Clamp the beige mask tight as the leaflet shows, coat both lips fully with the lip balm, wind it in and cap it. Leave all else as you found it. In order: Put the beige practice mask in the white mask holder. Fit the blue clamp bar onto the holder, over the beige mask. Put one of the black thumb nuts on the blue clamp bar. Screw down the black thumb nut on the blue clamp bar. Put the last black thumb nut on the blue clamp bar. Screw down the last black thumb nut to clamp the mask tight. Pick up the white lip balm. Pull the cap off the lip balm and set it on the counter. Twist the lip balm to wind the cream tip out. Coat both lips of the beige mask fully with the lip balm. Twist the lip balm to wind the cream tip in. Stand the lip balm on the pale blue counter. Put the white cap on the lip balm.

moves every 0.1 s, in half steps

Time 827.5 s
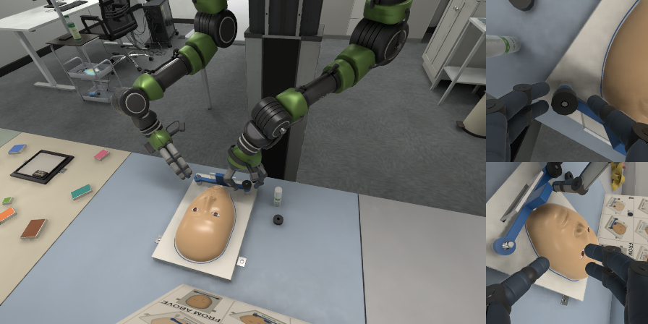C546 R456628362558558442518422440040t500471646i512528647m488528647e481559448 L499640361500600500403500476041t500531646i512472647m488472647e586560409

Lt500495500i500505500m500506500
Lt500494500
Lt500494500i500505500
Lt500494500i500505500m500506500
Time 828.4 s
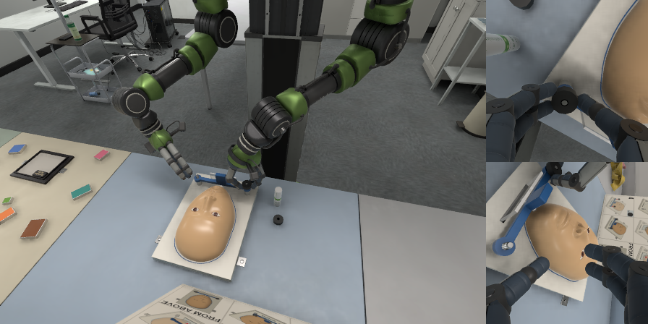C546 R456628362558558442518422440040t500471646i512528647m488528647e481559447 L500640361500600500403500476021t500519646i512481647m488480647e587560409

Lt500476487i500520491m500523491
Lt500477488i500519492m500521492
L502498501t500475486i500521491m500523490
Lt500472485i500523490m500526489
Lt500469483i500525489m500528488
hold
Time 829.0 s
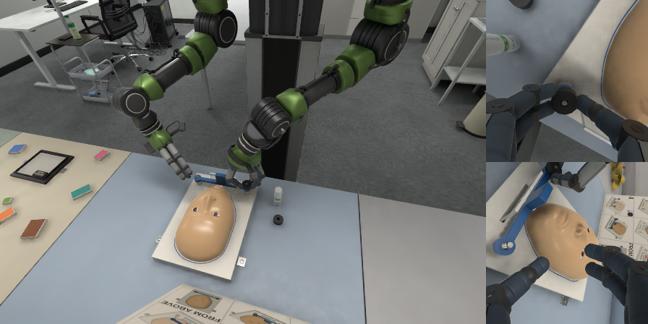C546 R456628362558558442518422440040t500471646i512528647m488528647e481559447 L499641361500600500403500476019t500518644i512482646m488481646e586560409

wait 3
L502496501
hold
hold
L502496501499516502500
L502496501500534500500
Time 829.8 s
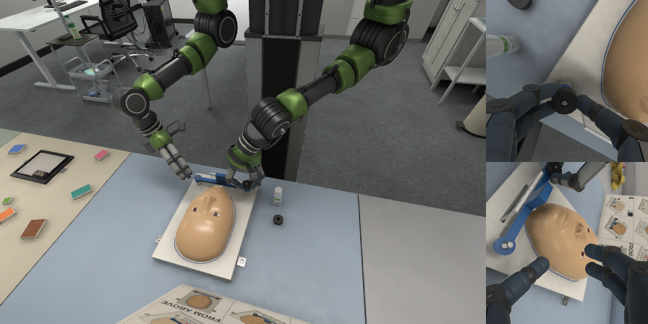C546 R456628362558558442518422440040t500471646i512528647m488528647e481559447 L500641361500600500402500479019t500518644i512482646m488481646e586560409

L502496501500554500500
L502496501500566500500
L502496501500570503500
L502496501500570503500
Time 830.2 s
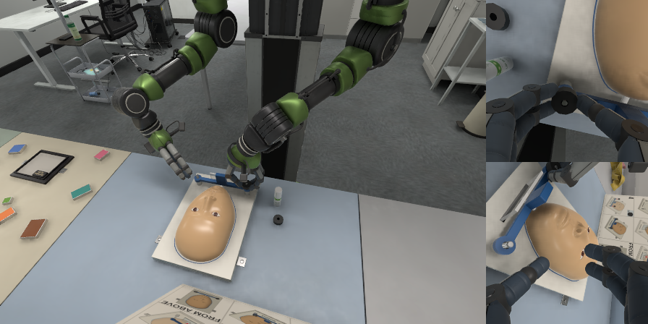C546 R456628362558558442518422440040t500471646i512528647m488528647e481559447 L499641361501600500401501515019t500518644i512482646m488481646e584560408

L502496501500564503500
L500496500500560500500
L500496500500556500500
L501496498500552500500
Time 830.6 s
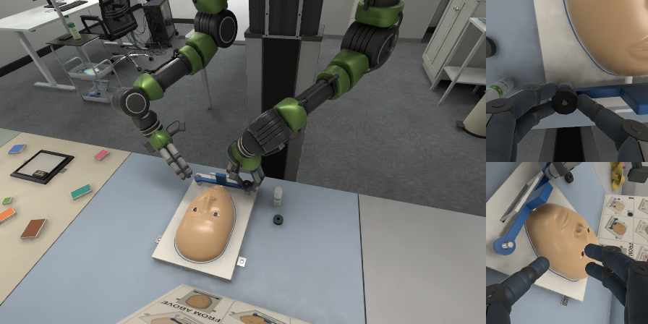C546 R456628362558558442518422440040t500471646i512528647m488528647e481559447 L499641361501600500412501547019t500518644i512482646m488481646e580561406

L501496498502550501500
L501496498502550501500
L501496498500550500500
L501496498500550500500
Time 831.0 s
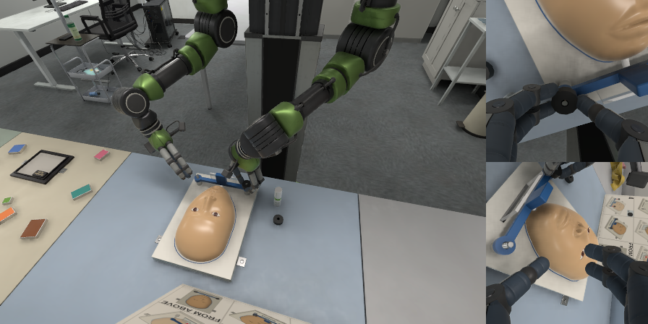C546 R456628362558558442518422440040t500471646i512528647m488528647e481559447 L500641361500600500428500569019t500518644i512482646m488482646e576561403

L501496498500550500500
L501496498500548500500
L501496498500540500500
L501496498500530500500
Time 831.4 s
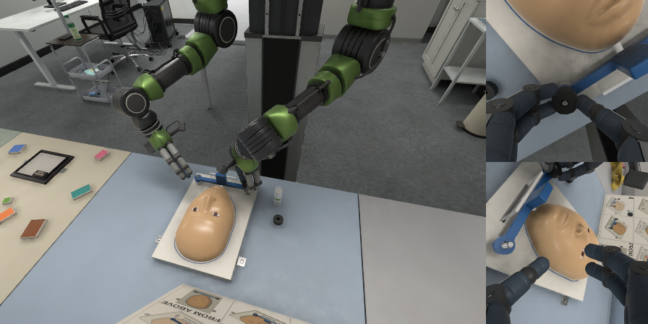C546 R456628362558558442518422440040t500471646i512528647m488528647e481559447 L500641361501600500445500584019t500518644i512482646m488482646e573561400

L501496498502524501500
L501496498500520500500
L501496498500520500500
L502500501500500500500
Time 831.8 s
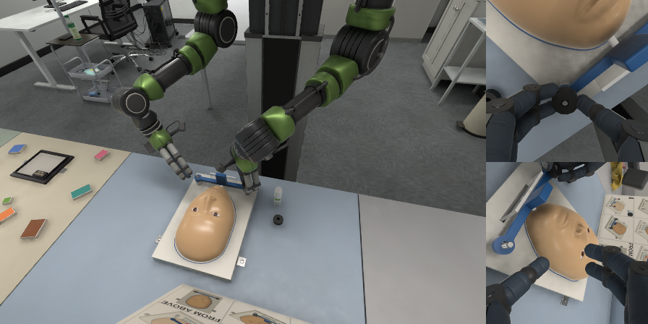C546 R456628362558558442518422440040t500471646i512528647m488528647e481559447 L500641361501600500456500590018t500518644i512482646m488482646e571561399

hold
Li500525488m500526488
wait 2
Lt500471485i500524489m500525489
Lt500485494i500512496m500513496
Lt500501500i500500501m500500501
Lt500501500i500498500m500498500
Lt500502500i500497500m500497500
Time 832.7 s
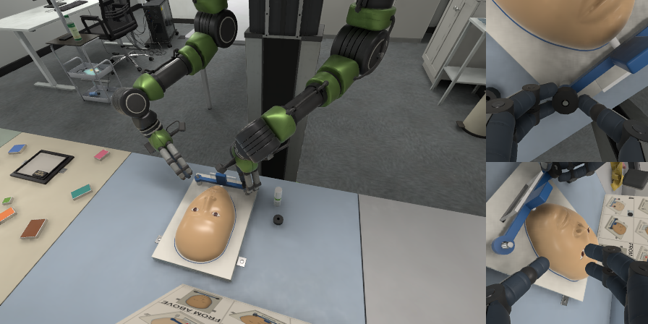C546 R456628362558558442518422440040t500471646i512528647m488528647e481559447 L500641361500600500453500588023t500521645i512480647m488480647e571561399

Lt500503499i500497499m500496499
Lt500505500i500495500m500494500
Lt500505500m500494500
L502498501m500497500
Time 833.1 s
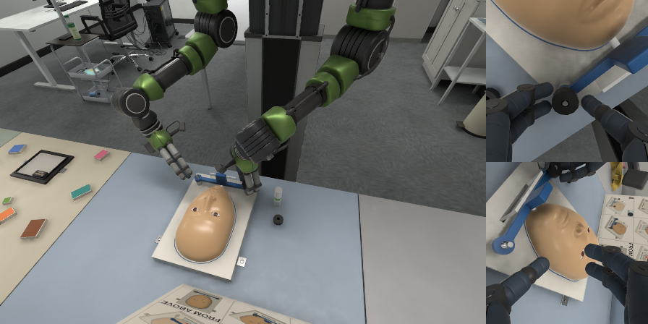C546 R456628362558558442518422440040t500471646i512528647m488528647e481559447 L500641361500600500453500588033t500525645i512476646m488475647e571561399

Lt500502501
Li500499500
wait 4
L502500501
hold
hold
L500500503
hold
hold
hold
R517496493507508498500t500498500i500502500m500502500 L504482498499500502500t500502500i500497500m500498500
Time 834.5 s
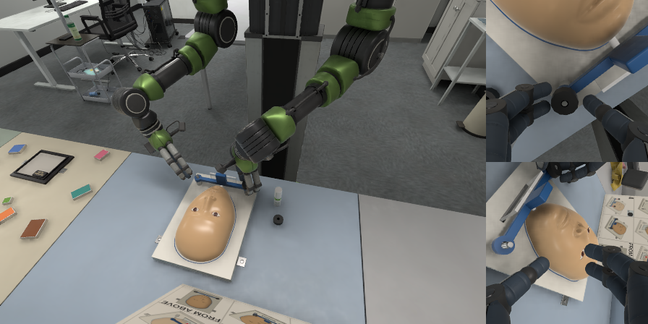C546 R456628362558558442518422440040t500471646i512528647m488528647e481559447 L500641362500600500453500588035t500527646i512475646m488474646e571561399

R534492482514516496500 L511466494499498504500
R557488468522526493500 L533454478495496512500t500502500m500498500
R575484457529534488500 L557452462491492522500
R594484447536542486500 L584454446485488529500
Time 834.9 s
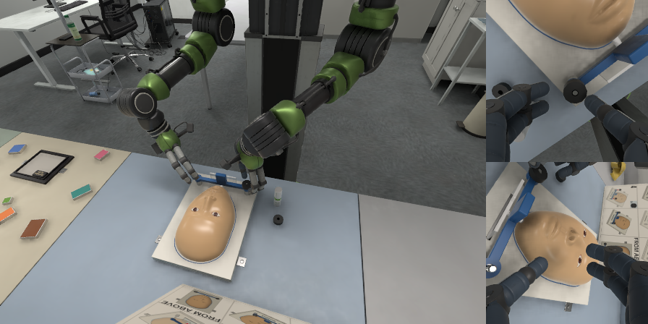C546 R464626357553562442508429430043t500470646i512530647m488530647e479559450 L503635358495600498451499587039t500529646i512472646m488472647e576561403

R608486441540548488500 L602458438482484535500
R618494436545550489500 L612464431478480534500
R620500433543552490500 L614470428477478533500
R622510434545552491500 L614476425478476528500
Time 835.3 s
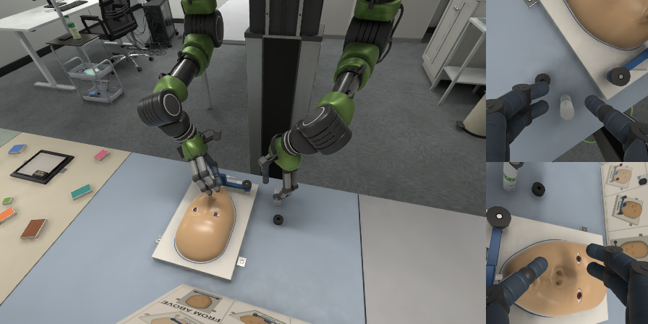C546 R482625347541573445482448417043t500470646i512530647m488530647e471560446 L521628347476596486443498582040t500529646i512472646m488472647e582560416

R622518437543554493500 L614484422479474527500
R624528450548558497500 L613490421482472524500
R624536465551560500500 L614492422483472522500
R617540486550560504500 L609492428484472518500
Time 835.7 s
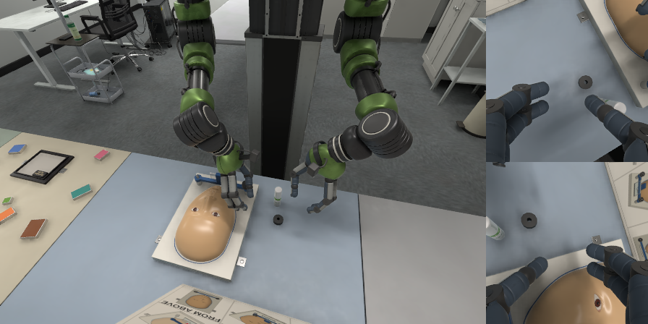C546 R502630339525586456454471416043t500470646i512530647m488530647e468561432 L539626334465589472432496573040t500529646i512472646m488472647e575559421

R606538503547556504500 L602492435487474518500
R590536516540548506500 L589494445488476516500
R572532521534540506500 L575492454490480515500
R551530518526528504500 L557494465491484511500
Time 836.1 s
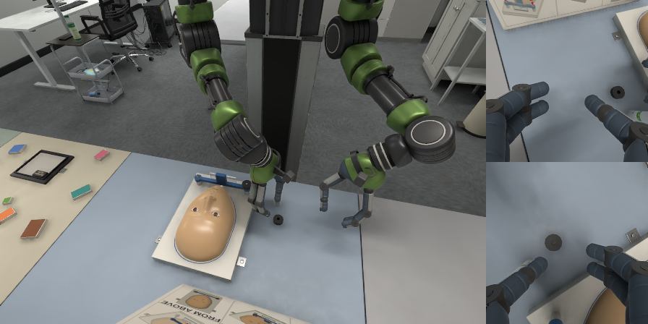C546 R516636340512595471434486426043t500470646i512530647m488530647e472560422 L553625325461584462424494564040t500529646i512472646m488472647e571560417

R532528512516518503500 L544494475493486508500
R516520506508510499500 L526496483
R506510502503504500500
hold
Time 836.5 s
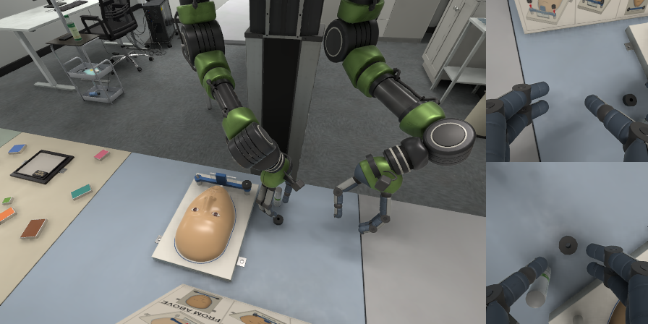C546 R522640341508598480426492433043t500470646i512530647m488530647e474560418 L560624320460580456420492559040t500529646i512472646m488472647e570560414

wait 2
L500500503
R500502500502500501500
R504514493512500505500
R506528484523500507500
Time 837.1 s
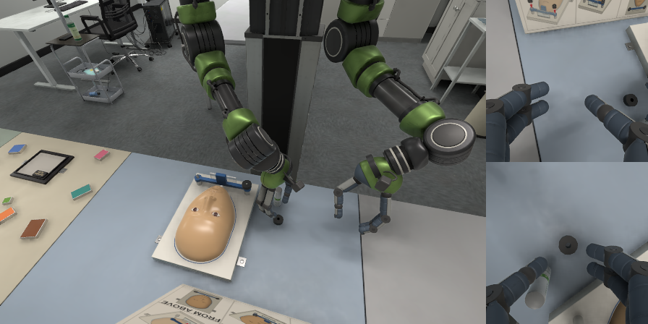C546 R522641342507598480426492433043t500470646i512530647m488530647e475560417 L560624320460580456419493559040t500529646i512472646m488472647e570560414

R507540480530500511500
R505546483530500511500
R502546491522500509500
R501540498513500506500
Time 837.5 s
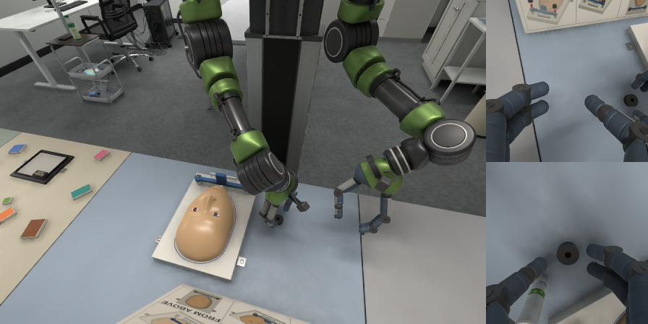C546 R523649338501600498426499432043t500470646i512530647m488530647e481555400 L560624320460581456419493559040t500529646i512472646m488472647e570560414

R500532503506500502500
R499524504
hold
R499506502
